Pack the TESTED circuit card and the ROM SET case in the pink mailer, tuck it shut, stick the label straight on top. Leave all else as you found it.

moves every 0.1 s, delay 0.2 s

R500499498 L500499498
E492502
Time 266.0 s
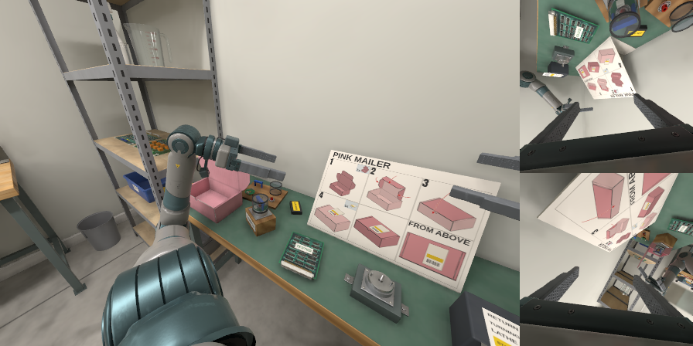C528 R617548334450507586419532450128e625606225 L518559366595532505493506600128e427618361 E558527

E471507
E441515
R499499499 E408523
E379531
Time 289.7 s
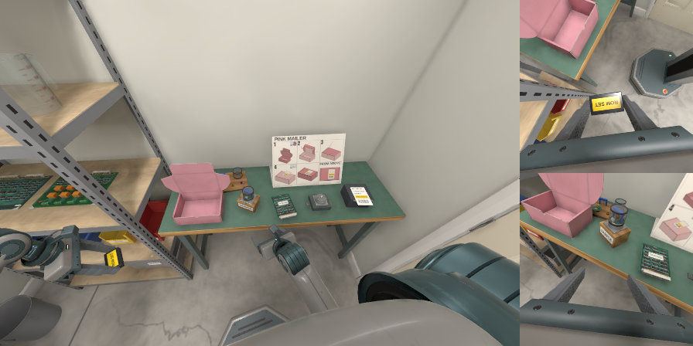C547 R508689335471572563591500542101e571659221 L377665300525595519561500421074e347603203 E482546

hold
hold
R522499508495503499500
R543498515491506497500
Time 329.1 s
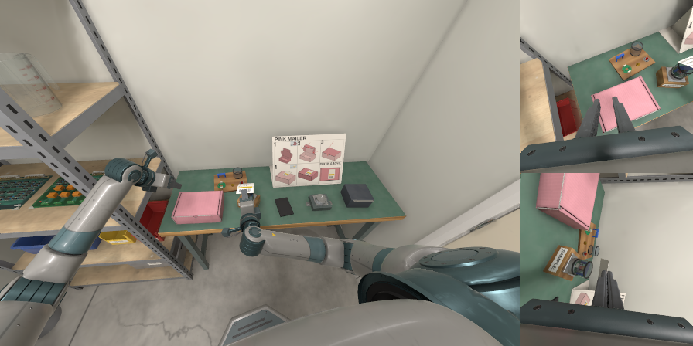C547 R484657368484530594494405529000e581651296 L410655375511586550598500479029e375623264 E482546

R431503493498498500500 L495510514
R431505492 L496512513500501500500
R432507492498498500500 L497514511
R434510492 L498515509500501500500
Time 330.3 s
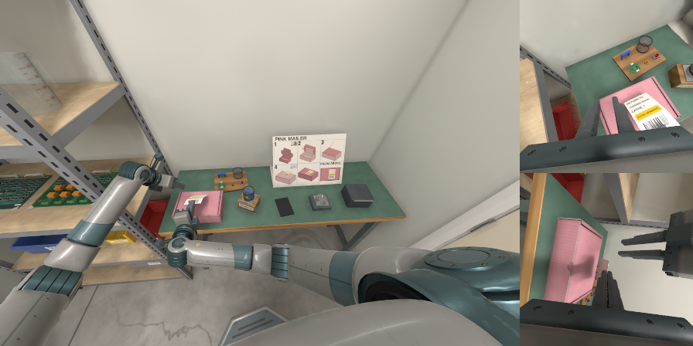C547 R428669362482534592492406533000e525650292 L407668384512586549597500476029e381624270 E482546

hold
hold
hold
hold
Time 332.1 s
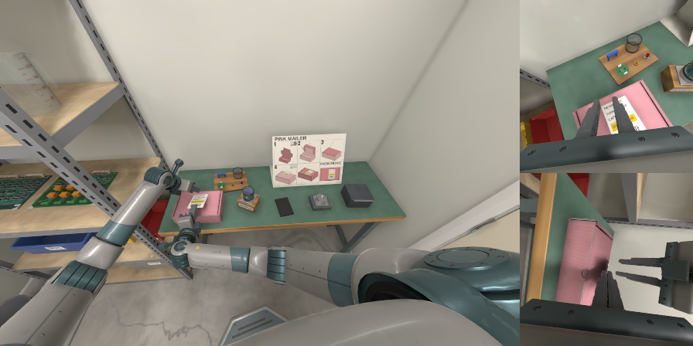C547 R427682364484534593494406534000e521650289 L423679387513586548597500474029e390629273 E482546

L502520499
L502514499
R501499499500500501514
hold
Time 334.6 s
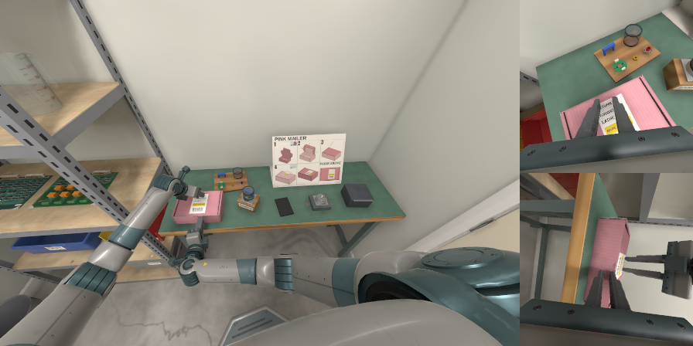C547 R433694355484534592494406534015e527653286 L426688388513587548597500474029e394632273 E482546

R501499500 L502502472
L502503471
L502503471
L503502472
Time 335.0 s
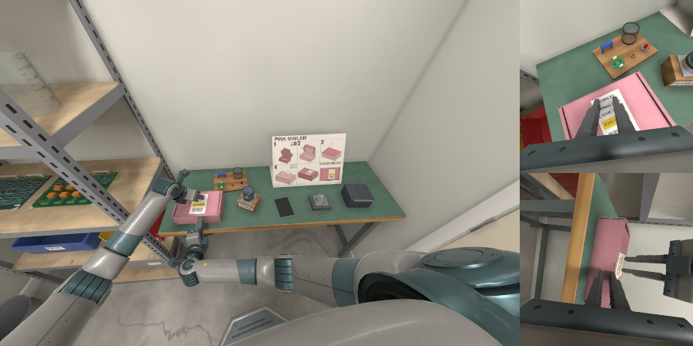C547 R433694354484534592494406534014e527653285 L426688382513586550596501474029e392634269 E482546

L502503471
L502503471
L502503470
L502503471
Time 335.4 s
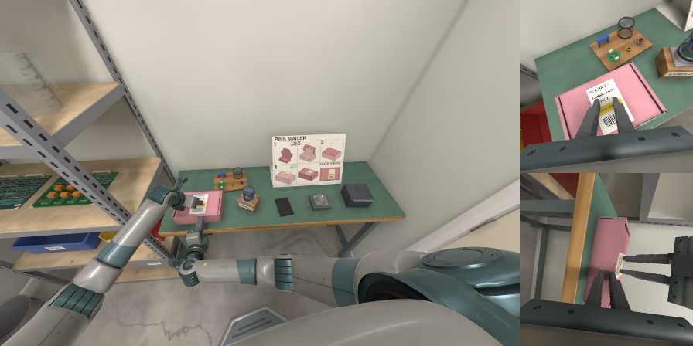C547 R433694354484534592494406534014e527653285 L426688374513586550596501474029e389636262 E482546

L502502478
L502502486
hold
hold
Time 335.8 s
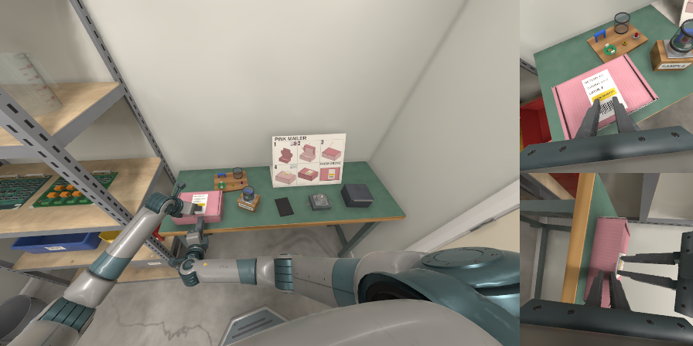C547 R433694354484534593494406534014e527653286 L427689367513586550596501474029e387638256 E482546

hold
hold
R502495490 L500488497
R504490480500500500512 L498475495499500500509
R510483474 L492461493e483485503
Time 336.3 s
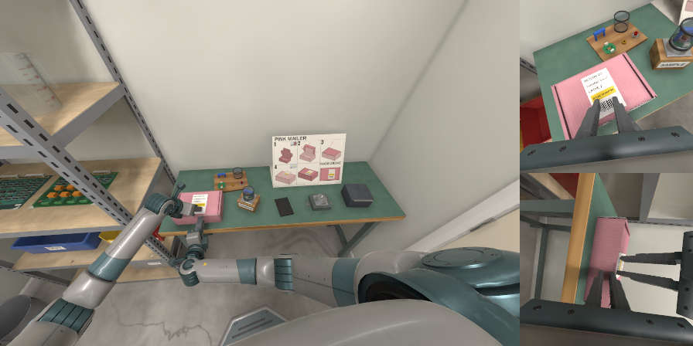C547 R433694355484534593494406534014e527653286 L427689366513586549597500474029e386638255 E482546

R517478473500500500532 L487455487500500500520
R525472478 L479453482
R530469482501500500522 L474452478500500500516
R535466485 L470452475
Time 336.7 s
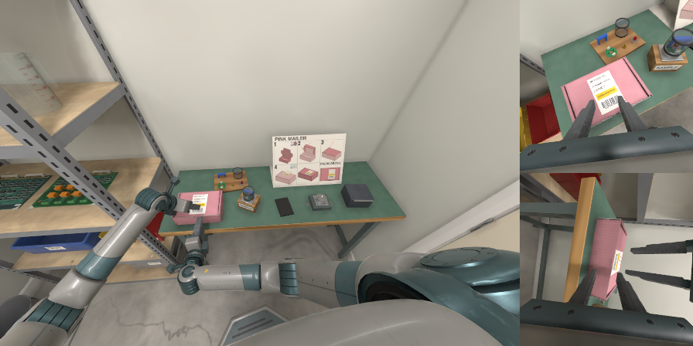C547 R436689347484535592494406534048e531655283 L424678364513586549597500474054e382635255 E482546

R535466487 L470455475
R527475490e523503503 L478467481
hold
R507494498
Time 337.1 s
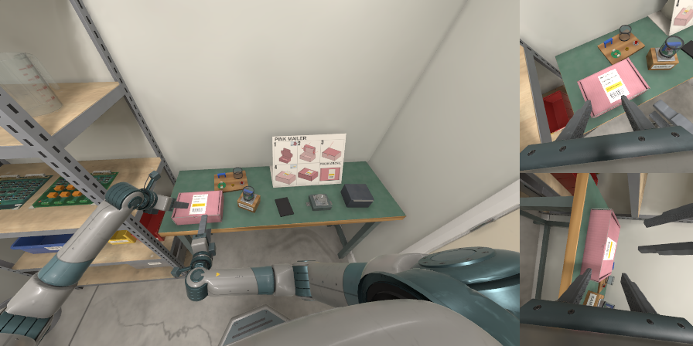C547 R446679342483534592494406534070e541658282 L414663356513586549597500474070e372628250 E482546

hold
R502499500500500500500
hold
hold
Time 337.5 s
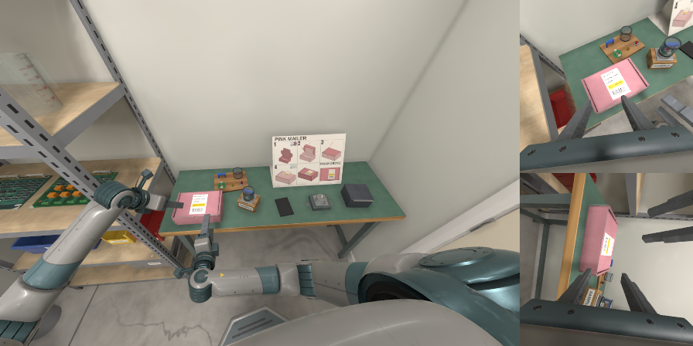C547 R449677341484534593494406534070e545658282 L412660355513587548597500474070e369626248 E482546

R501499499
hold
hold
hold
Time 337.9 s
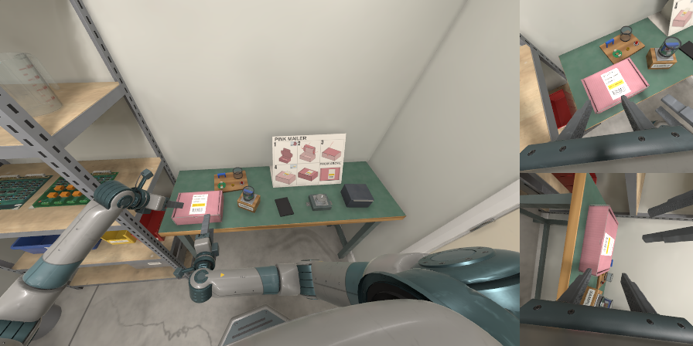C547 R449677341483534592494406534070e545658282 L412660355513586548597500474070e369626249 E482546

hold
hold
hold
hold
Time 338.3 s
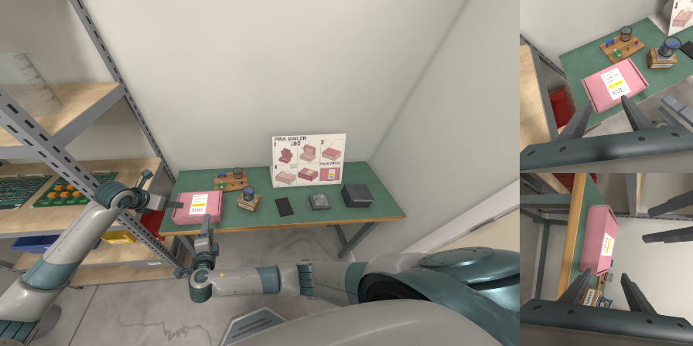C547 R449677341483534592494406534070e545658282 L412660355513587548597500474070e369626248 E482546

done
